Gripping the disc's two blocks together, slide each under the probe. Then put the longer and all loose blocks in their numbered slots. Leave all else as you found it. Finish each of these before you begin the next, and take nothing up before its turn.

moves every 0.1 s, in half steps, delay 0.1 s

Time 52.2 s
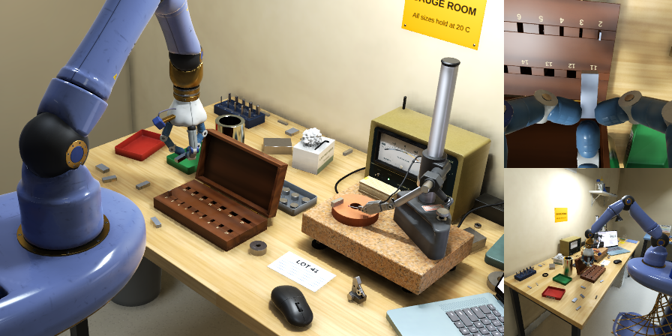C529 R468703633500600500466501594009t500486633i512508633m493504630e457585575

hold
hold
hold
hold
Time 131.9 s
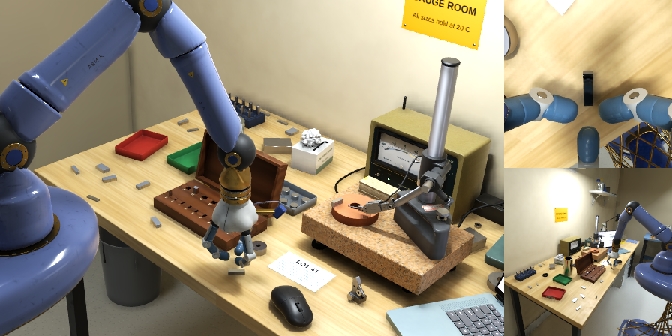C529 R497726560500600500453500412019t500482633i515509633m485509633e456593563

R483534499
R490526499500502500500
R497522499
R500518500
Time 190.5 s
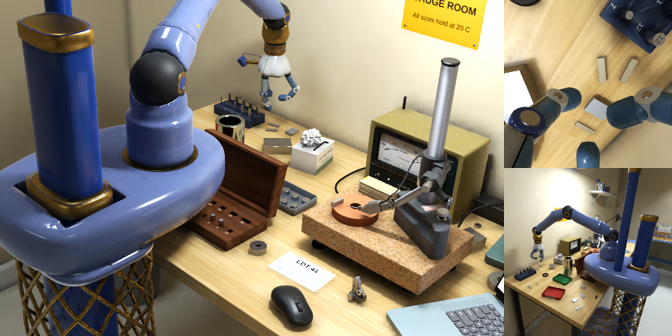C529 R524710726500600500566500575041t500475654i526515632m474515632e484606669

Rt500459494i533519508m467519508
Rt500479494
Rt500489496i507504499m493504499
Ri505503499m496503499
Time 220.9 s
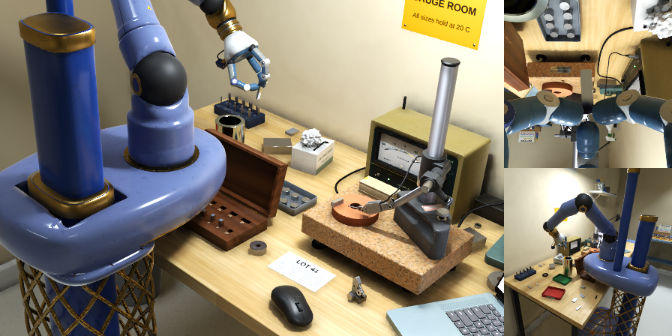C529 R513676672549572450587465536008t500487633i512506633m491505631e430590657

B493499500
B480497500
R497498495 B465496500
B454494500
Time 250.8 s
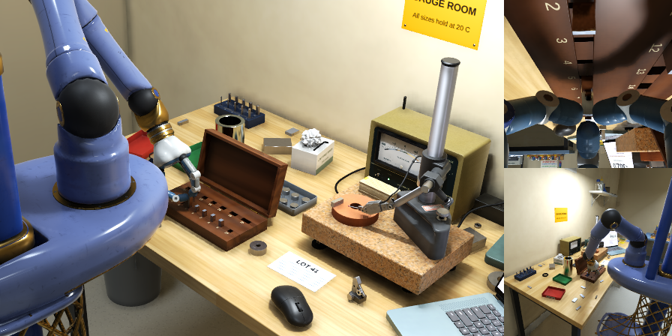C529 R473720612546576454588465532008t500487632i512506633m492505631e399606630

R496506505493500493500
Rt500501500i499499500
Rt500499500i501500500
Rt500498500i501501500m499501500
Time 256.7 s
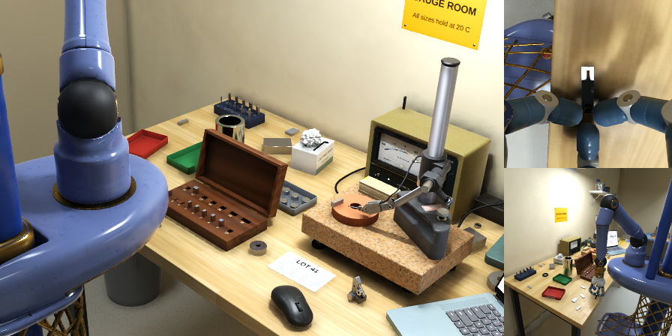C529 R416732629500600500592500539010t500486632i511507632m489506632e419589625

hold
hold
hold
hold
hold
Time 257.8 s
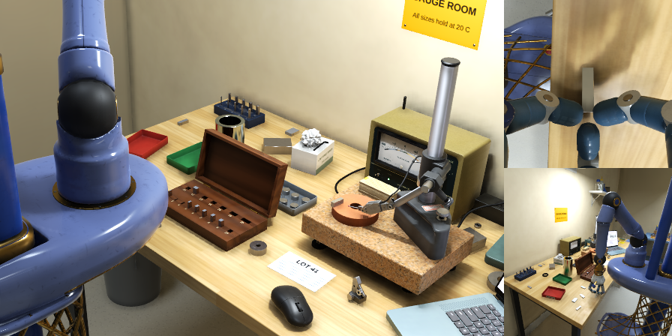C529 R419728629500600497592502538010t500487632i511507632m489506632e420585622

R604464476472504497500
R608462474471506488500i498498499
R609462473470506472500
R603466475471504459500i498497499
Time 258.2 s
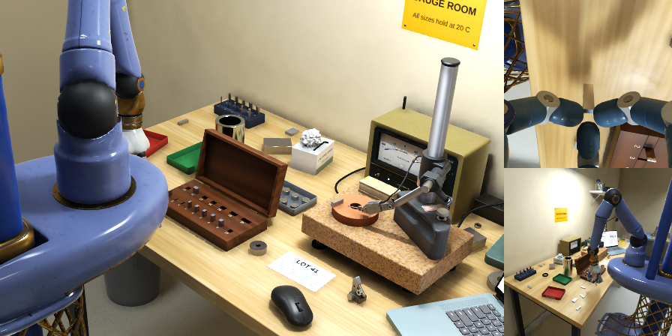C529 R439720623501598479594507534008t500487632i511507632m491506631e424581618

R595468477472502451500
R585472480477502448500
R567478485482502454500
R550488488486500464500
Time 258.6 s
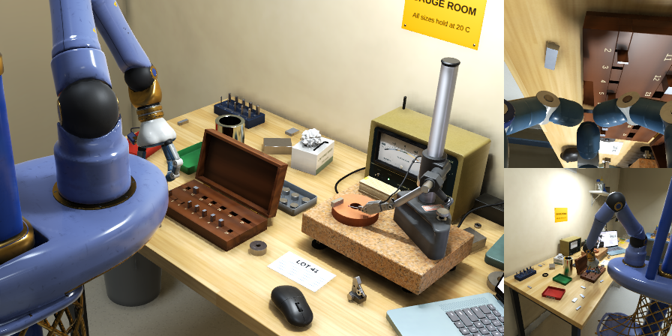C529 R461713617529587461593484532008t500487632i510507633m491505631e408588621

R533506492491498475500
R517522496496498486500
R508530497
R503528498501500497500
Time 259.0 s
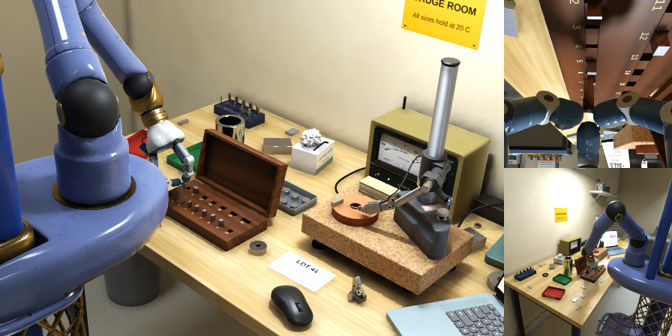C529 R469713615544578455589469533008t500487632i510507633m491505631e400598626

R500518500
hold
hold
hold
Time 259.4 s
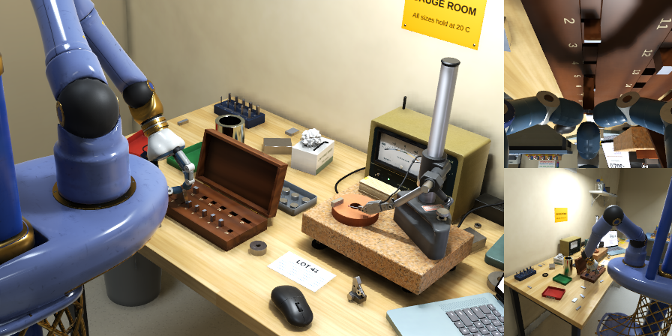C529 R469717615545577455589468533008t500487632i510507633m491505631e399602628

R499498503491496494500
R499498506482494488500
R497498507477494484500
R496498505478494486500e459554503
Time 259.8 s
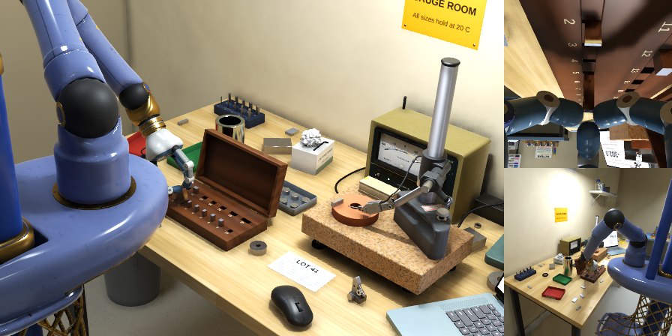C529 R469717616550570450586466539008t500487632i510507633m491505631e396605628

R498500504487496492500
Ri499496498
hold
hold
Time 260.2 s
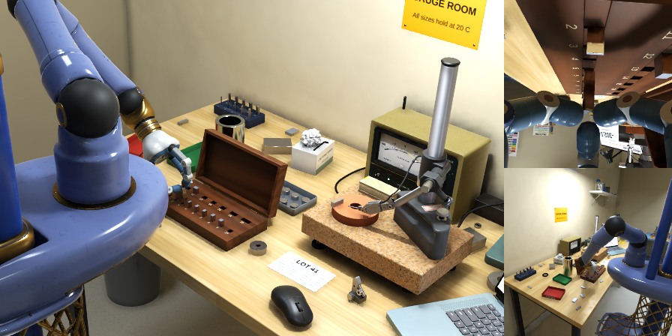C529 R469716616555563446583465543008t500487632i511507633m491505631e390613629

hold
hold
hold
R501500497
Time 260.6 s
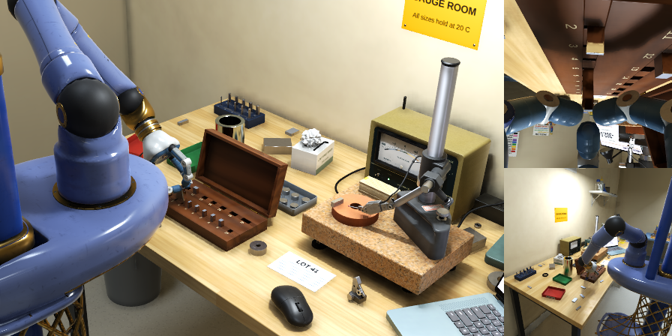C529 R469716616555563446583465543009t500487632i511507633m491505631e390613629

hold
hold
hold
R498506501501502497500
R500510500502504496500
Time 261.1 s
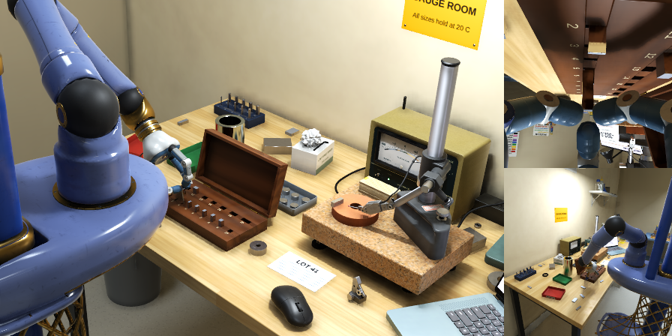C529 R469716616555563446583465543009t500487632i511507633m491505631e390613629

R503510498502504496500
R506506494
R506504494
R506504494
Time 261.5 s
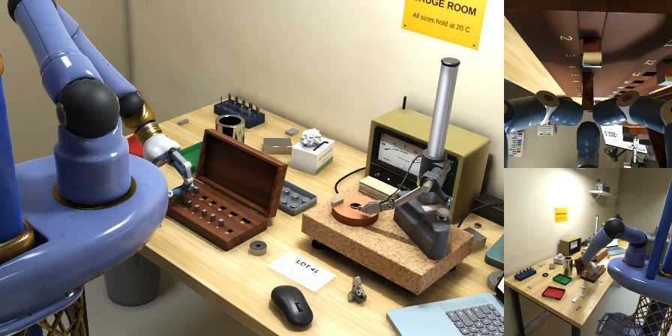C529 R469718616555562445583462541009t500487632i511507632m491505631e390615630

hold
hold
hold
R500496500
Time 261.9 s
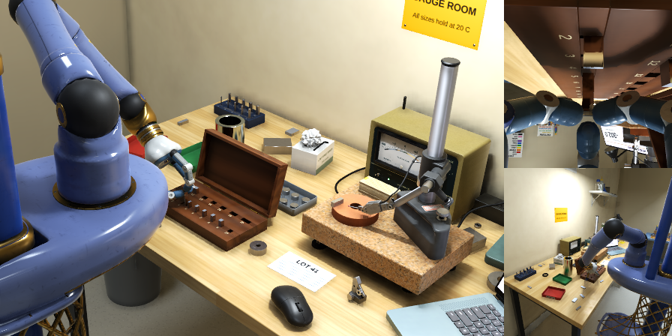C529 R470719615555563445583462541008t500487632i511507632m491505631e390616630

R500492500
hold
hold
hold
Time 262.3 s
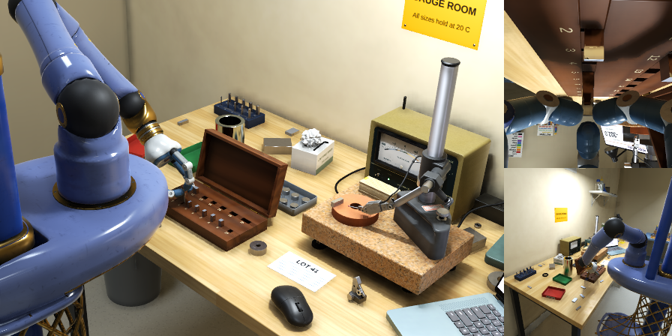C529 R470718615555563445583462541009t500487632i511507632m491505631e390615629

R502482499
R506466494
R520466480502500503500
R538474463503500505500
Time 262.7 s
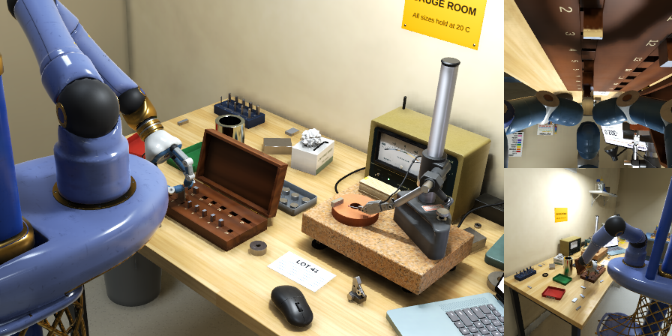C529 R471714614555563445583462541009t500487632i511507632m491505631e390612628

R559478441506500506500
R576482426510500508500
R585490415511498509500
R589500410511498509500
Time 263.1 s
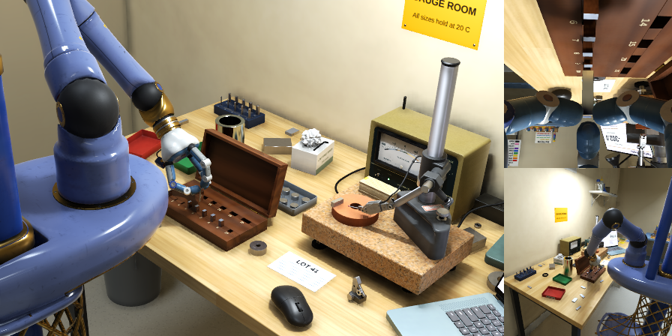C529 R482710603552568448585465539009t500487632i511506632m491506631e400604629

R583514416510500508500
R575528424507500507500
R558532440506498506500
R540532459505498504500
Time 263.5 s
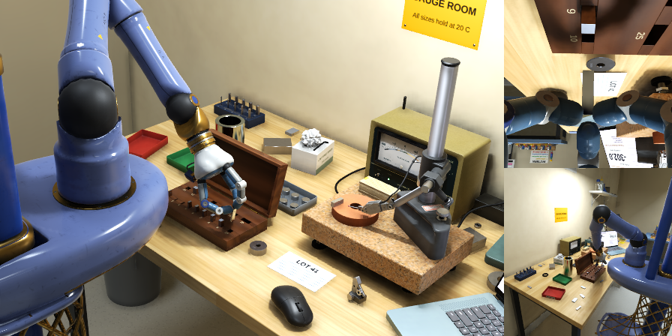C529 R500713585547575453587468536009t500487632i511506632m491506631e424603634

R517532479
R504532495
R496518505
R491504508
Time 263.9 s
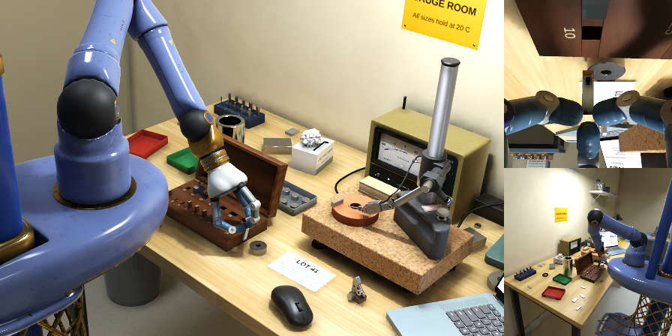C529 R505720580546577455588469536009t500487632i511506632m491506631e435609637

R489498512
R487498513
R489496512
R491496508
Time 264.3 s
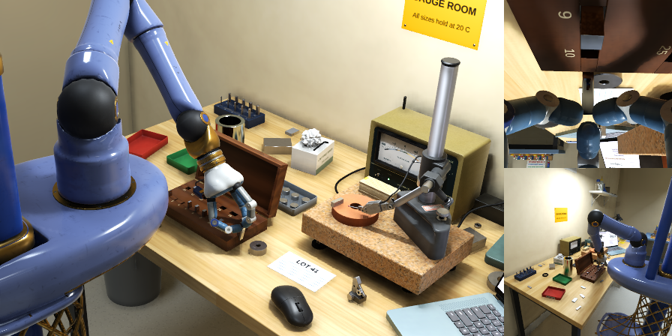C529 R503720582546577455588469537009t500487632i511506632m491506631e432609637

R493498504
R498498501
R507490496
R507480493
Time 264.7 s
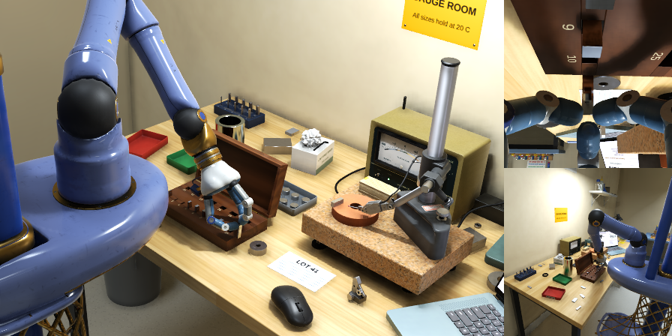C529 R501720583546577455588469537009t500487632i511506632m491506631e430608637

R497474502
R483474518501500502500
R471482532
R460490541501500502500
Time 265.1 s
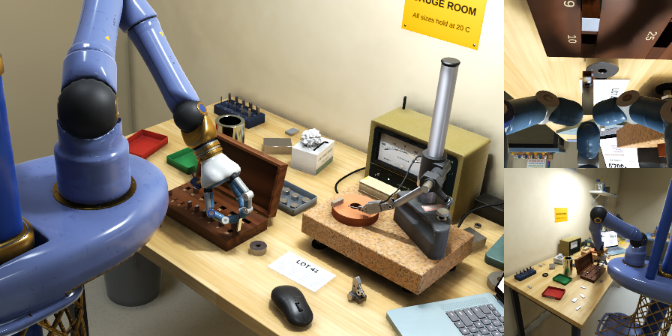C529 R501715584546577456588469536009t500487632i511506632m491506631e428602634

R455494544503500501500
R455496544504502502500
R454496547
R456496546501500502500
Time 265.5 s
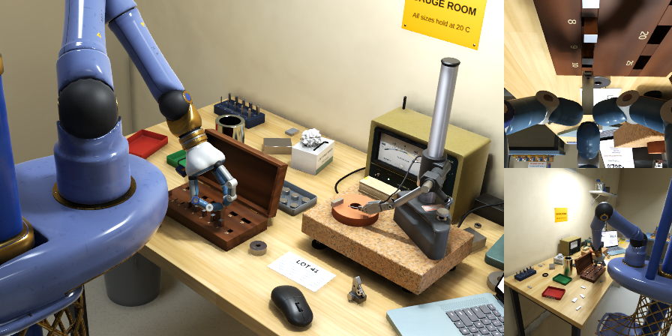C529 R491713593545578457588469535009t500487632i511506632m491506631e418598631

R455496544502500503500
R455496544
R456496546502500503500
R456494546
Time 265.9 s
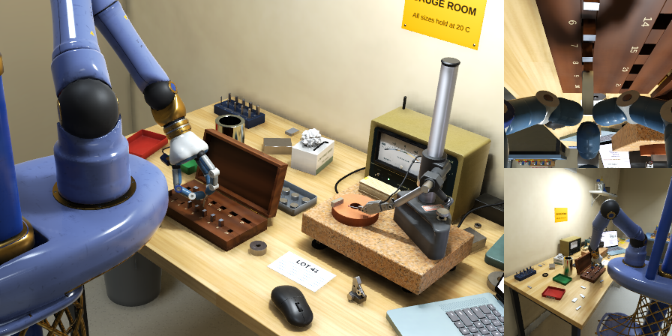C529 R481712603544580458589470535009t500487632i511506632m491506631e409595627

R455494544502500503500
R457498543
R467506534501502502500
R477516523
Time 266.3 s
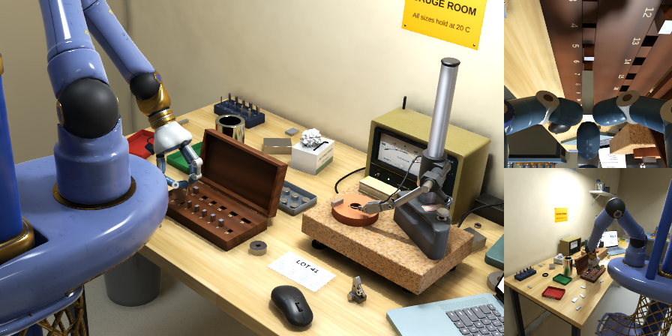C529 R472711613542581459589471535009t500487632i511506632m491506631e403593624

R489524509501500502500
R497526502
R500516500
hold
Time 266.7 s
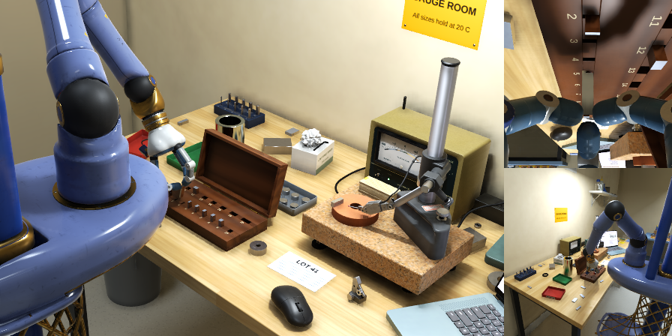C529 R469716616542581459589471534009t500487632i511506632m491506631e402597626

hold
R502506499498502497500
R503512498496504493500
R503512498496502493500
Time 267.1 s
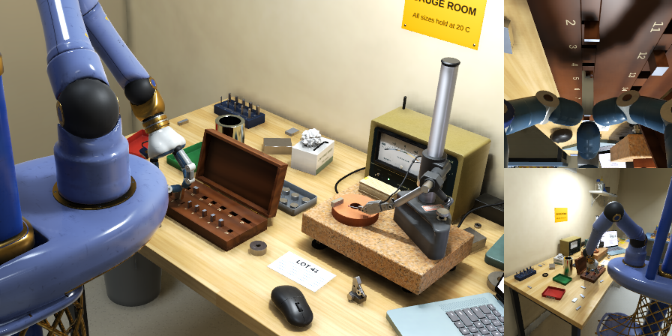C529 R469717616542581459589471534009t500487632i511506632m491506631e402598627

R503508498
R503506498
R504506495
R506504494
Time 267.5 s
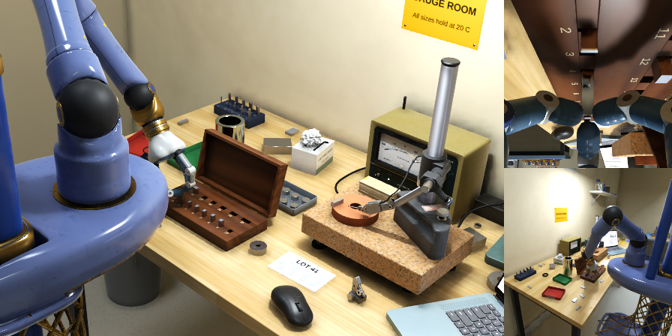C529 R470719616544579457589469533009t500487632i511506632m491506631e400602629

R504502495
hold
R502500499
hold
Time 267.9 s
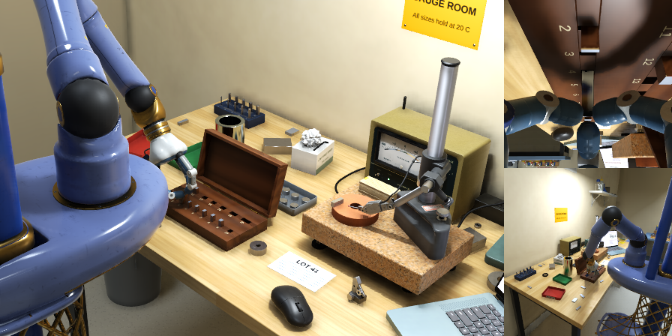C529 R470720615544579457589469533009t500487632i511506632m491506631e401603629

R500500500
hold
R500498500
R500496500
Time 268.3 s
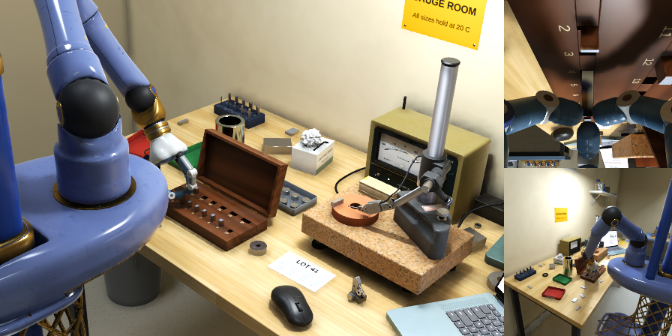C529 R470720615544579457589469533009t500487632i511506632m491506631e401603629

R495494503496500498500
R493492507491500494500t500502500i497497497
R494498506
R498504501
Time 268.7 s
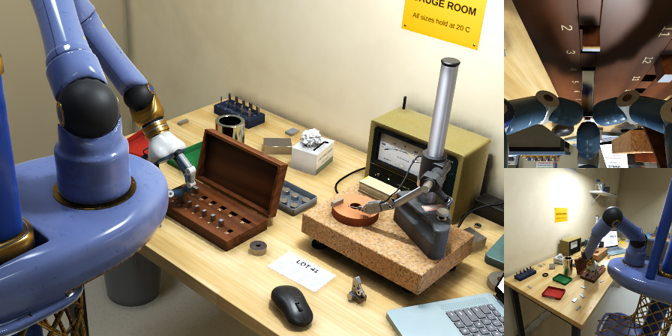C529 R469719615546576454588468534009t500487633i511506632m491506631e398604629

R503506498
R506504494
R506504494t500503498i499498500
R504502495
